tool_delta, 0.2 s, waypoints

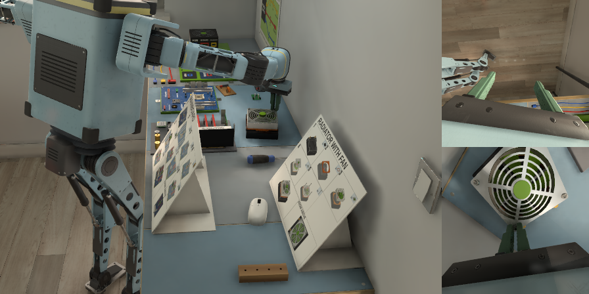R 240 944 1841, 0 100 0, -90 0 44, 8. L -624 758 2076, -1 100 1, 20 -1 98, 82. Base. Camera 1021, 1 53 85, 100 -2 0

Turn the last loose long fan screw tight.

R499500500500500449515 L500500500 B500500500
